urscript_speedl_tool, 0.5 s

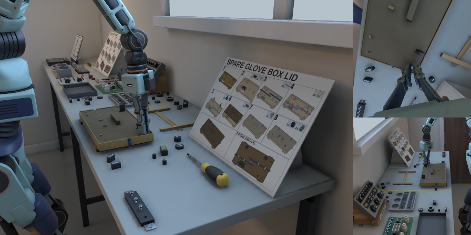R -113 366 951, 6 100 -2, 45 -1 89, 8. Base. Camera 422, 0 33 94, 100 1 0

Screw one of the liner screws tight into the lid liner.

speedl(in_tool([0.000, 0.000, 0.000, -0.01, 0.00, 2.02]), a=5)
rq_move(245)
set_base([0.000, 0.000, 0.000])
